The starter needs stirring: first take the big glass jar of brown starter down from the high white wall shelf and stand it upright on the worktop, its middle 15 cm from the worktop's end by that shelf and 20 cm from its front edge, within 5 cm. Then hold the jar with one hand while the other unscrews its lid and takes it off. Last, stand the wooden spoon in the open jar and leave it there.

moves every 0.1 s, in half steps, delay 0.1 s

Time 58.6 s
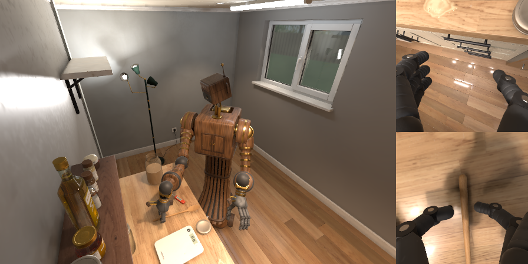C530 R439756433479597492467501594027t500479628i523603629m500524635r477603629e467723519 L547740414481581444444538574100t500560645i523442647m500442647r477442647e581753504

R500522500
R500520500m500499499
R500512500
hold
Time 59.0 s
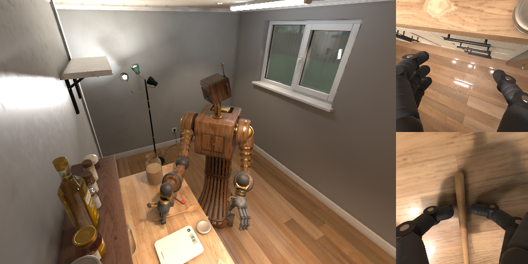C530 R440760433479597492467500595023t500479629i523603629m500519631r477604628e467724520 L547740414481581444444538574100t500560645i523442647m500442647r477442647e581753504

R499504502500500500500
Rr500498502
Rt500501500m500498500
R500504500t500504500m500495500r500499501
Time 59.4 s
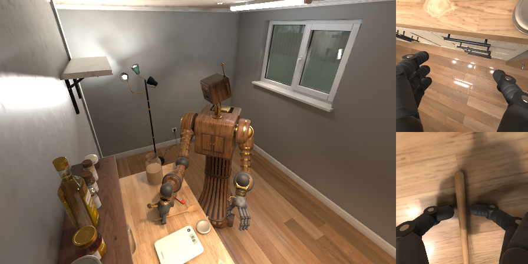C530 R440761433478597493467499594022t500479629i523603629m500519630r477604628e467724519 L547740414481581444444538574100t500560645i523442647m500442647r477442647e581753504

R500506500
Rt500504500m500495500
Rt500503500m500495500
Rt500503500m500495500
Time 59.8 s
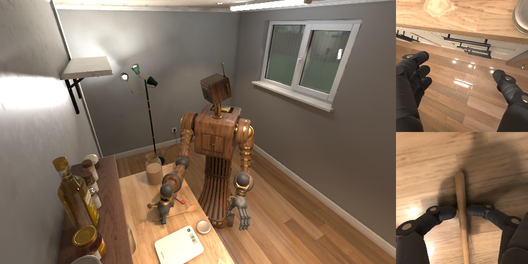C530 R440761433478597493467499595013t500483629i523603629m500514630r477604628e467723519 L547740414481581444444538574100t500560645i523442647m500442647r477442647e581753504

Rt500503500m500495500
Rt500499500m500499500
Rt500501499i500497503m500497498r500497503
Ri500494505m500496497r500494506
Rt500503499i500494505m500495498
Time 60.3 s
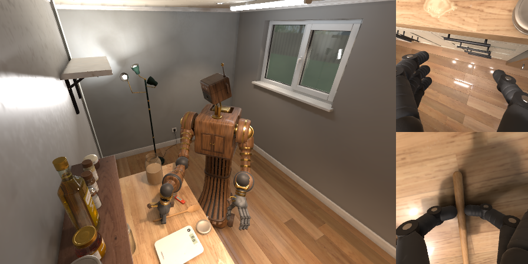C530 R440761433478597493467499595009t500484628i523602630m500511630r477604628e467724519 L547740414481581444444538574100t500560645i523442647m500442647r477442647e581753504

Ri500494505r500493506
Ri500494505
Rt500503499i500494505
R500502500i500496503m500495498
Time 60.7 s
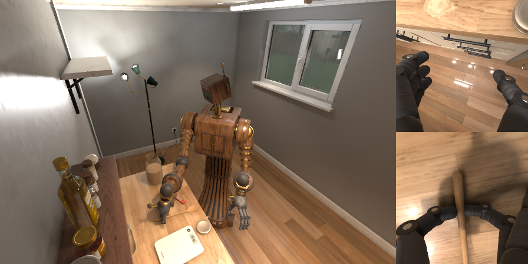C530 R440761433478597494467499594008t500484628i523594636m500510630r477603629e467723519 L547740414481581444444538574100t500560645i523442647m500442647r477442647e581753504

R500494500
R500488500
R500484500t500504499r500494505
R500480500r500494505
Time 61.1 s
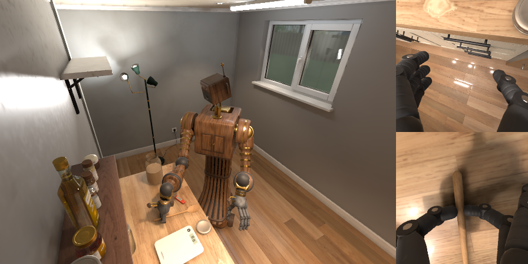C530 R440759433479597493467499595007t500485629i523592638m500509630r477599632e467723519 L547740414481581444444538574100t500560645i523442647m500442647r477442647e581753504

R502476501t500503499m500496498r500494505 L499498502
R501474503t500502499i500502499m500497498r500494504
R497474501i500503498r500498501 L497500501
R496474500i500503498r500501499
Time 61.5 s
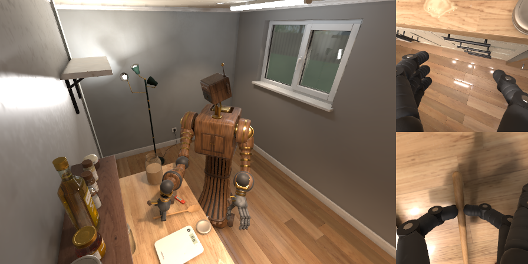C530 R440754433479597493467500595007t500485629i523593637m500510631r477592638e467722519 L547740414481581444444538574100t500560645i523442647m500442647r477442647e581753504

R498474499r500499500 L500500500
R502482501
hold
hold
